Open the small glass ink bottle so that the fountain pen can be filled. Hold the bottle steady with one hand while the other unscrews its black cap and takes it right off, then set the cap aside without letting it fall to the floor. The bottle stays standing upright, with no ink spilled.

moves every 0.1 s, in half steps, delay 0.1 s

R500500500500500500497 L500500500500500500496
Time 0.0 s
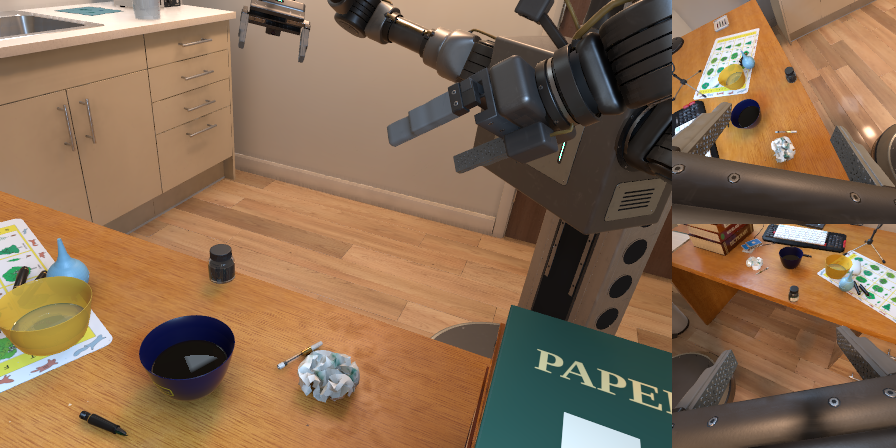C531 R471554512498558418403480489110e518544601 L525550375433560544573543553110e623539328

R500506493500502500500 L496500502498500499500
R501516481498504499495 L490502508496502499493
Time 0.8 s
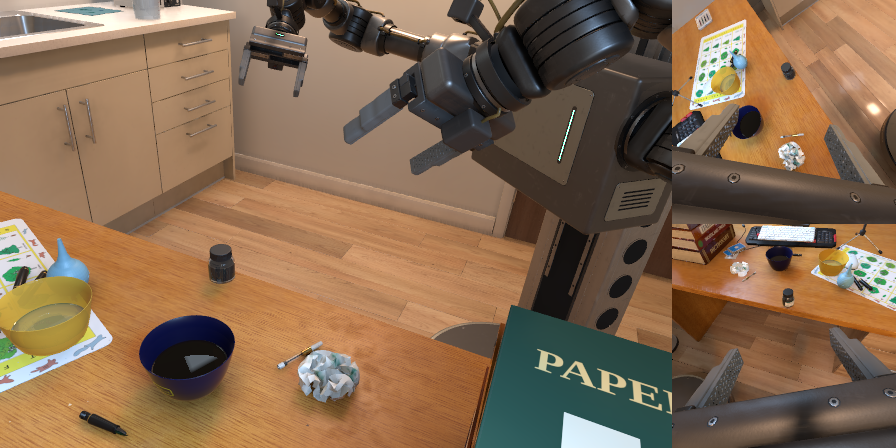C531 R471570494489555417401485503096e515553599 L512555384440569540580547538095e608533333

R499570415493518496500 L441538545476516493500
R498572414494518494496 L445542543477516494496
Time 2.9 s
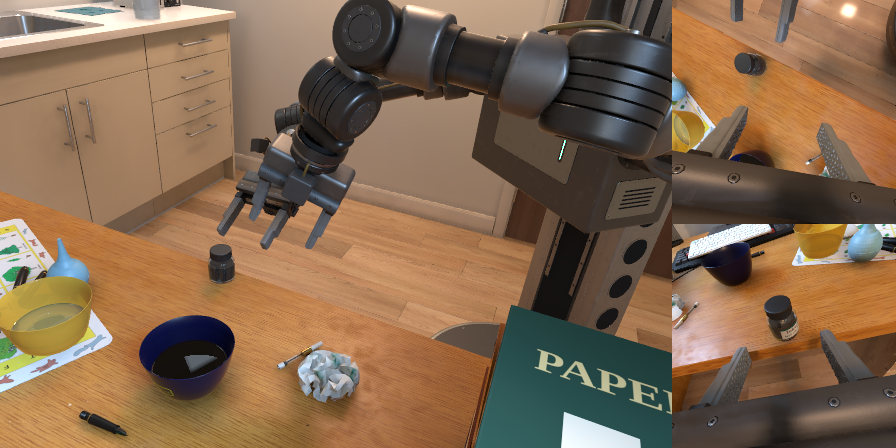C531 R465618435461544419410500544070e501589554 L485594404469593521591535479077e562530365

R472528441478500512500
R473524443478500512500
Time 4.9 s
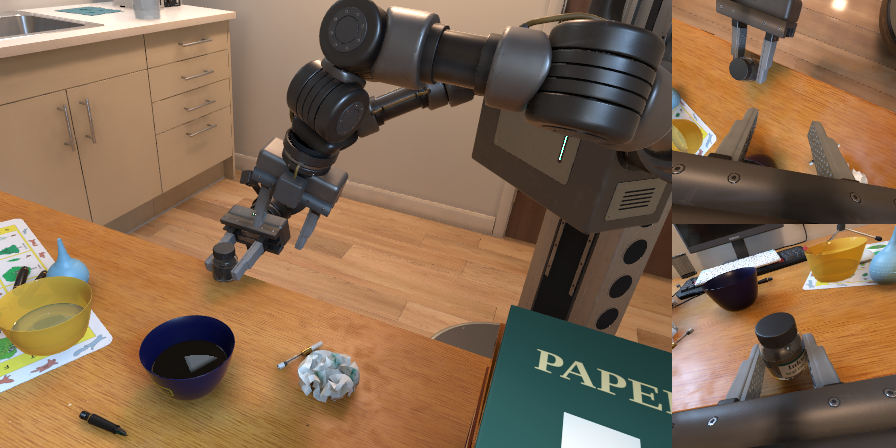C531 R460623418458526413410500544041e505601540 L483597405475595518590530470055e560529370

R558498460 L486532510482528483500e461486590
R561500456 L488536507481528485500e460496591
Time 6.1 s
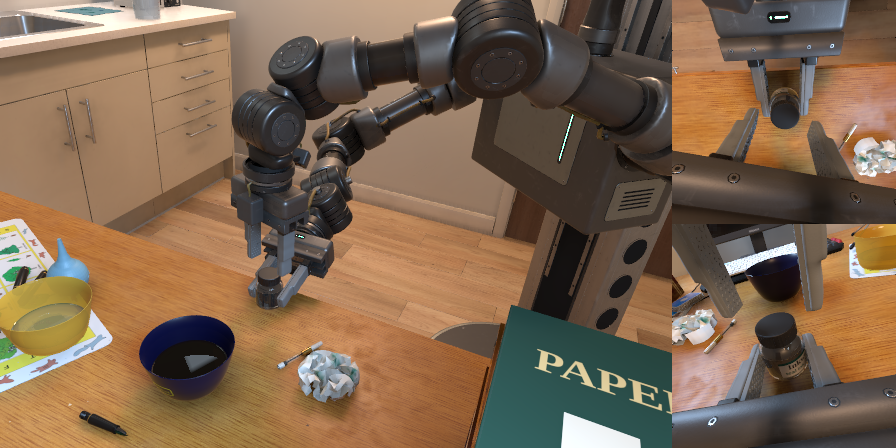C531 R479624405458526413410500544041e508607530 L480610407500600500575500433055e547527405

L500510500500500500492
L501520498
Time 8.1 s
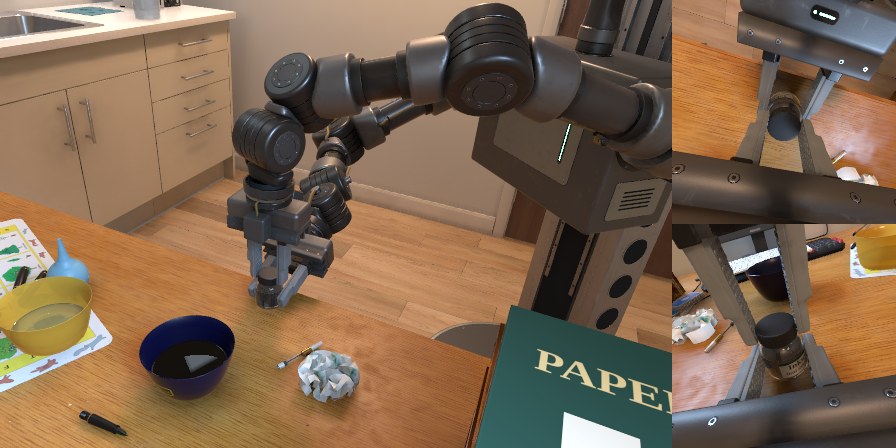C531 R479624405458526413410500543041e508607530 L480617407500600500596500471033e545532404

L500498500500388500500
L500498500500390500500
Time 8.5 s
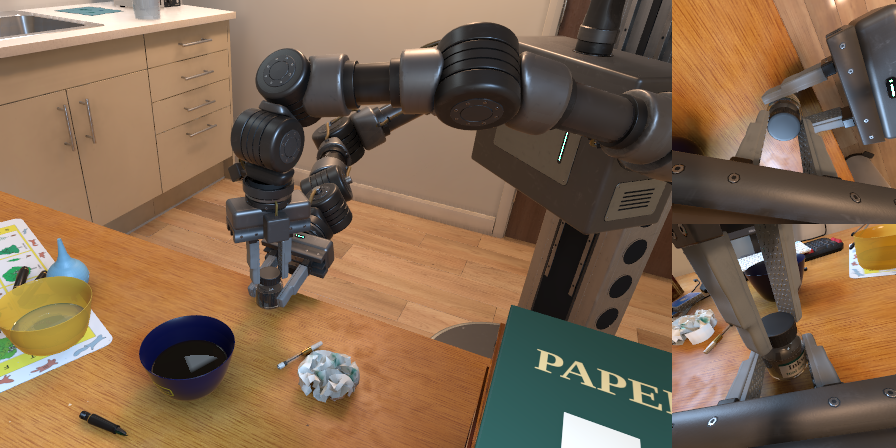C531 R478624405458526413410500544041e508607530 L480616407500600500592500540033e543537404

L500498500500390500500e501506496
L500498500500390500500e502496497
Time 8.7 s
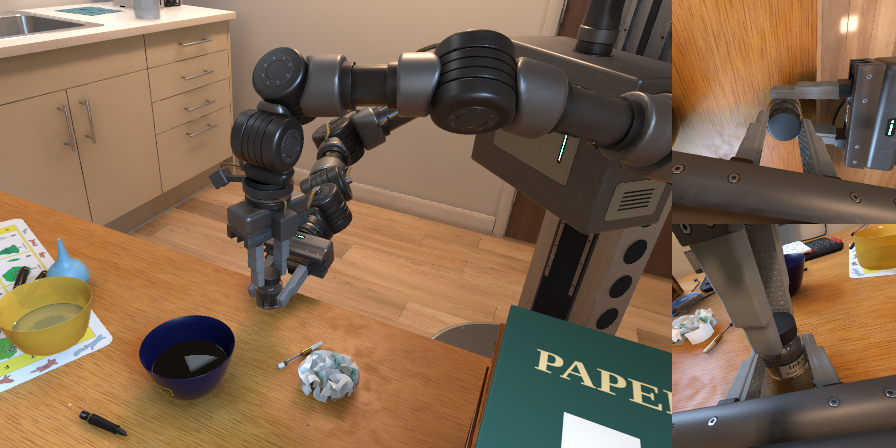C531 R478624405458526413410500544041e508607530 L480616407500600500562500578033e543539405

L500498500500388500500
L500498500499390502500e502498494
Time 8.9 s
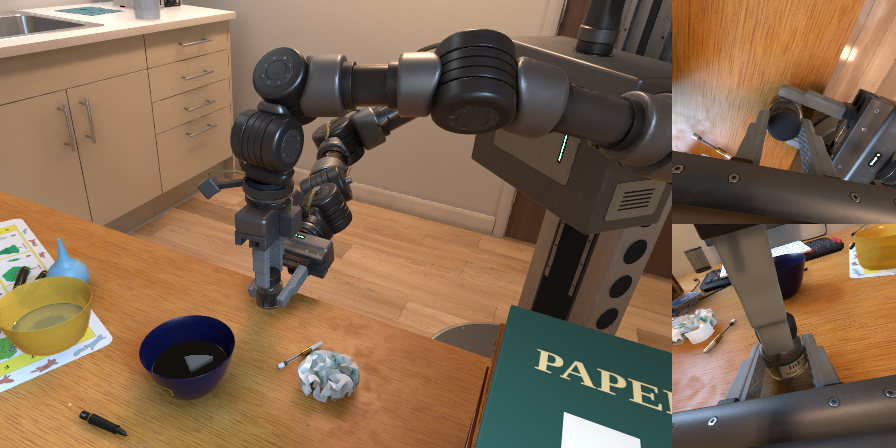C531 R478624405458526413410500544041e508607530 L480616407501600500527500596033e543539405

L500498500499388502500e502496494
L500498500500390500500e502496497
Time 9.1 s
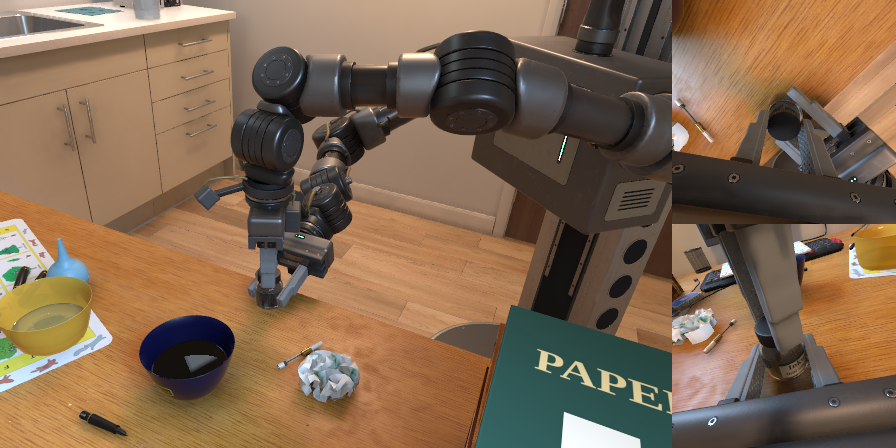C531 R478624405458526413410500544041e508607530 L480616407500600500497500600033e543539405

L500498500500390500500e502498497
L499498502499390502500e501498498
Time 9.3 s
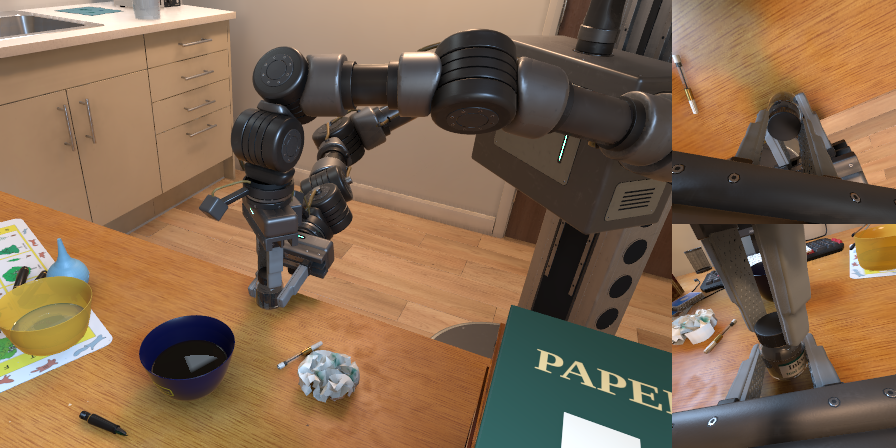C531 R479624405458526413410500544041e508607530 L480616407500600500450500587033e543539405

L500498500499388502500e500496500
L500498500500388500500e501498498
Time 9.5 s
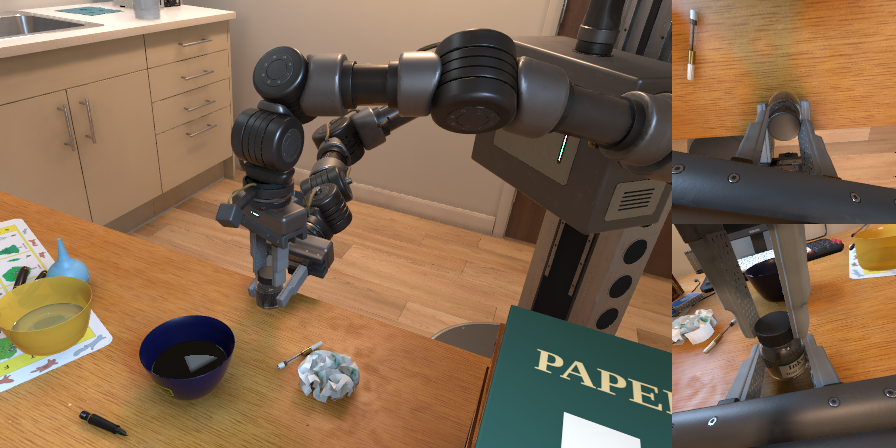C531 R478624405458526413410500544041e508607530 L480616407500600500420500560033e543539405

L500498500500390500500e501498498
L500498500500388500500e501500498
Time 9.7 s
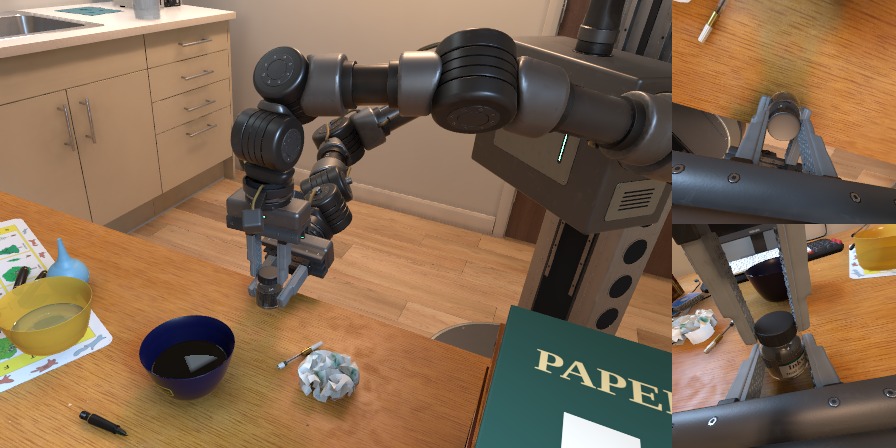C531 R478624405458526413410500544041e508607530 L480616407500600500406500535033e543539405

L500498500499390502500e499500502
L500498500499388502500e498504499
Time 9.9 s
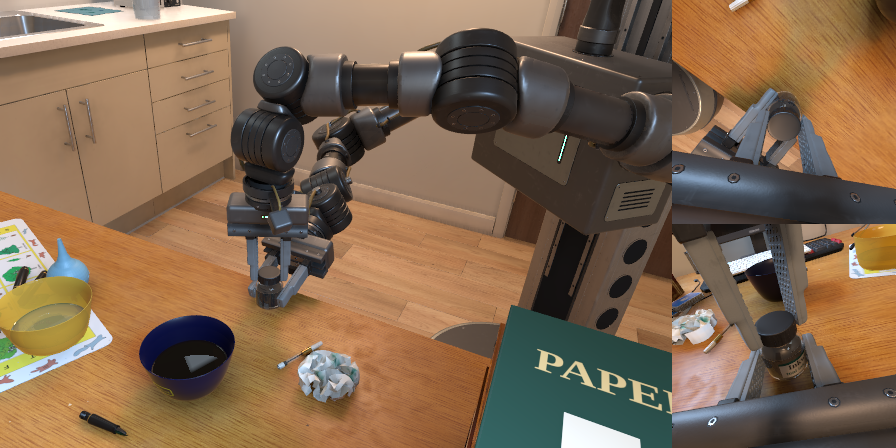C531 R478624405458526413410500544041e508607530 L480616407500600500401500485033e543539405

L500498500500390500500e499502502
L500500500500390500500e500500500
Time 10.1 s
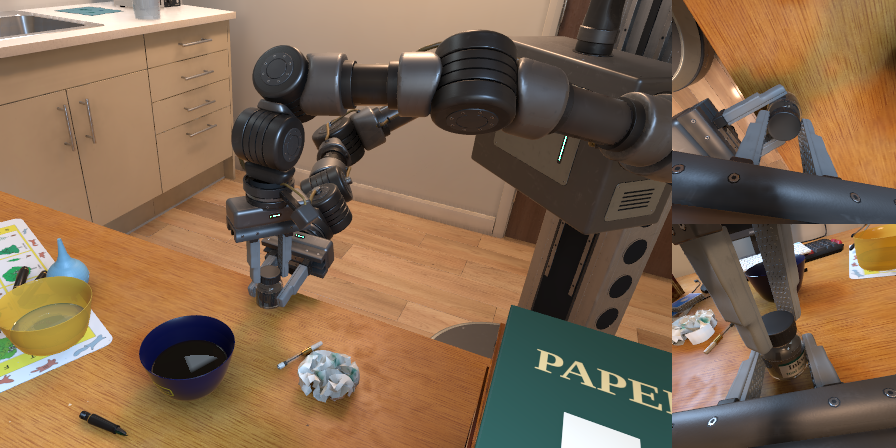C531 R478624405458526413410500544041e508607530 L480616407500600500414500448033e543539404

L500498500500390500500e500498500
L500498500500388500500e500498500
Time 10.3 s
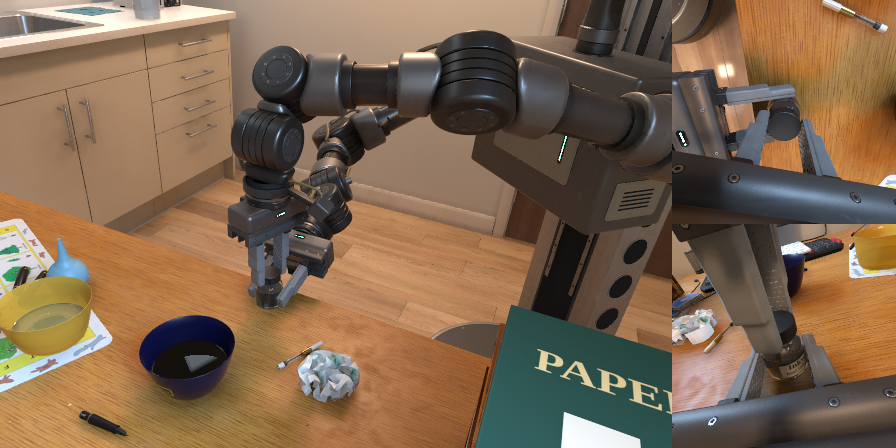C531 R478624405458526413410500544041e508607530 L480616407500600500433500426033e543539405

L500498500500390500500e501498498
L500498500500390500500e501498498
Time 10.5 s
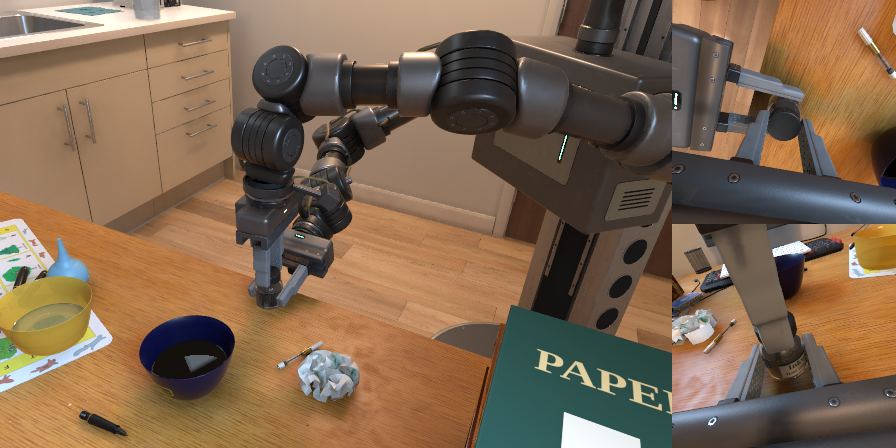C531 R478624405458526413410500544041e508607530 L480616407500600500477500403033e543539405

L500498500500390500500e500502500
L500498500500390500500
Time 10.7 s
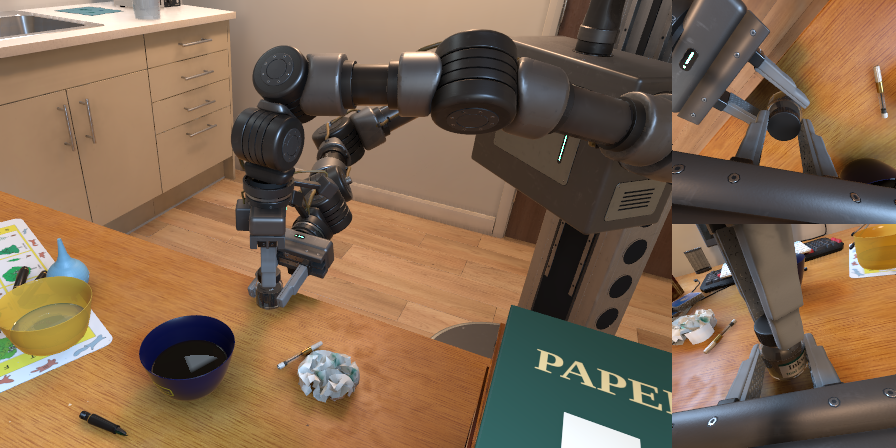C531 R478624405458526413410500544041e508607530 L480616407500600500507500400033e543539404

L500498500500392500500e497510505
L500498500500404500500
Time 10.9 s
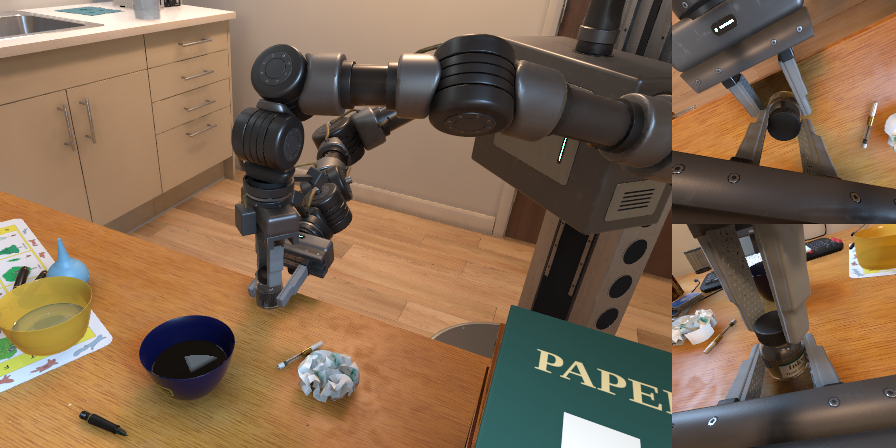C531 R478624405458526413410500544041e508607530 L480616407500600500553500415033e542540405

L500498500500424500500
L502494501500456500500
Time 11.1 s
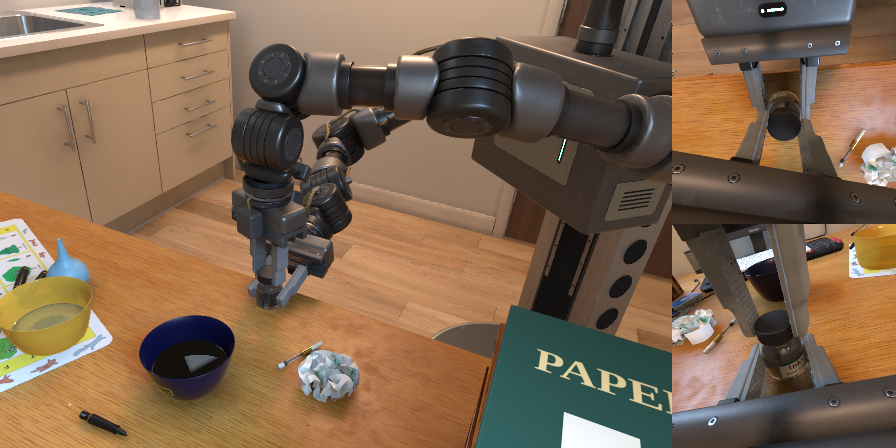C531 R478624405458526413410500544041e508607530 L480616407500600500577500437033e542541405

L502492501500484500500
L500492500
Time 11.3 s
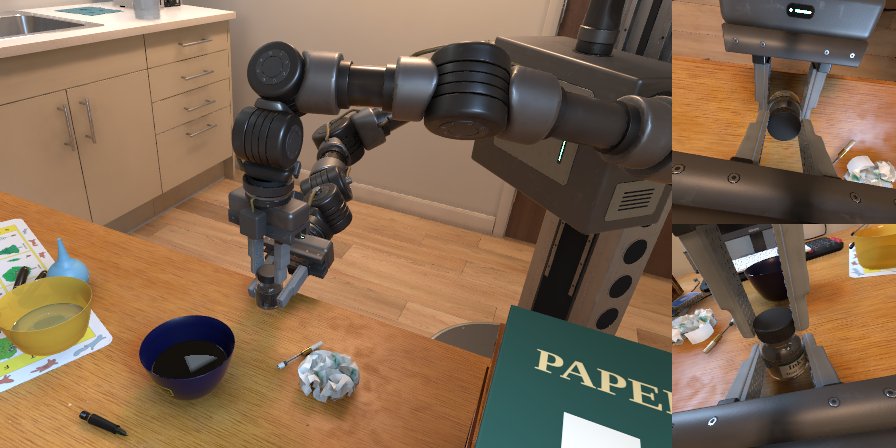C531 R478624405458526413410500544041e508607530 L480615407500600500585500447033e542542406

L500496500500500500500
hold
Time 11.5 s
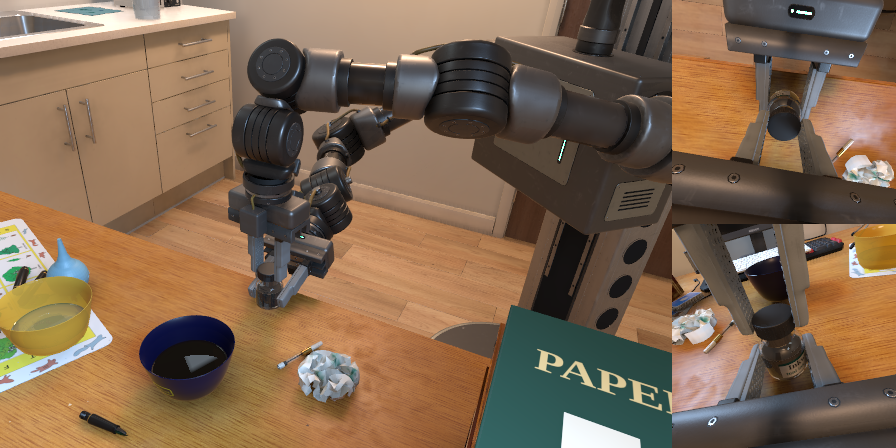C531 R479624405458526413410500544041e508607530 L480614407500600500585500447033e542542406

hold
L503486499500502500500
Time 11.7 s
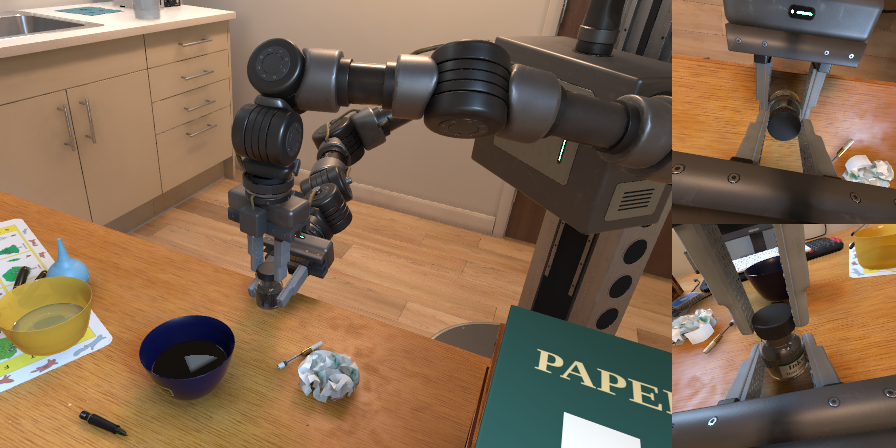C531 R478624405458526413410500544041e508607530 L480615407500600500585500447033e542542407

L504474498500508500500e507472497
R499492502 L518472491500520500500e517452463
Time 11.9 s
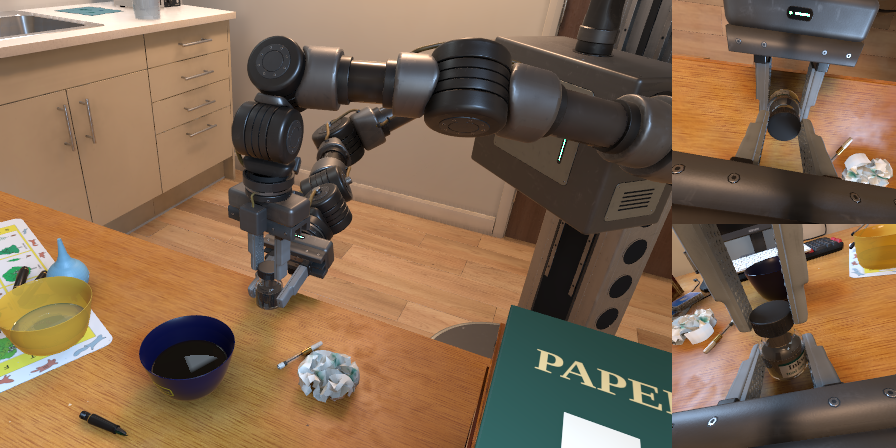C531 R478624405458526413410500544041e508607530 L480613407500600500584500446033e542541407

R494486506 L536480483500532500500
R478488512 L544494477502538501500
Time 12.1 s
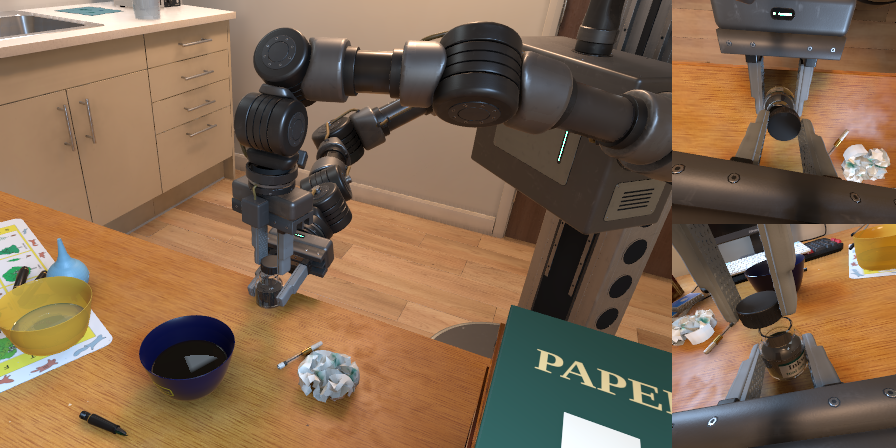C531 R478623405458526413410500544041e508607530 L482610406500600500579500439033e543537404

R462494518 L546510475500540500500
R445498528 L534532485501540498500
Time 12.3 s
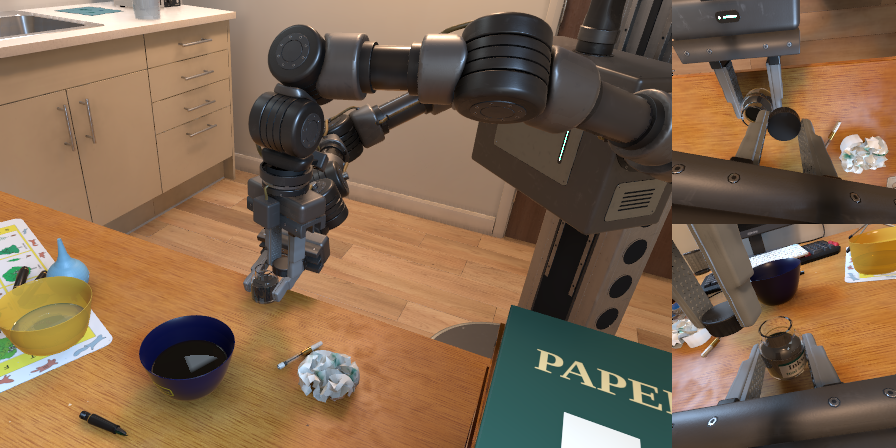C531 R476622406458526413410500544041e507606531 L487610403500600500570500429033e547533395

R436500534 L522546493501538498500
R436500534 L511552495500536500500
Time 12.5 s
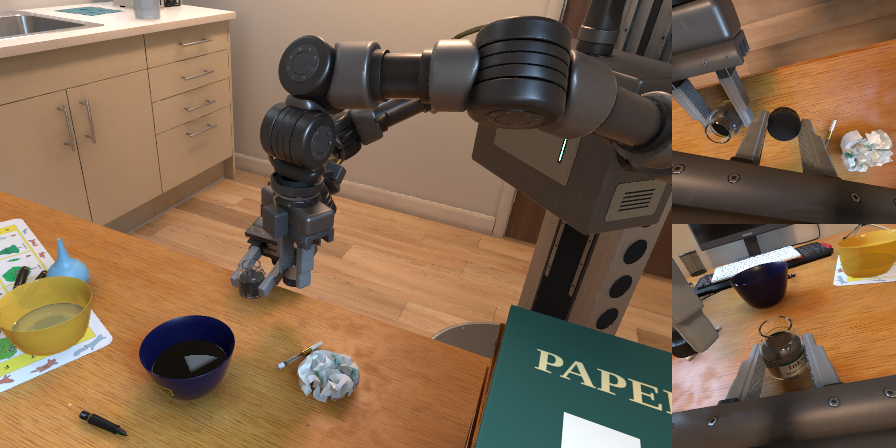C531 R469622409458526413410500544041e506604533 L490614402500600500559500419033e549532388

R443500531 L504548498500532500500
R452500525 L500542500500524500500
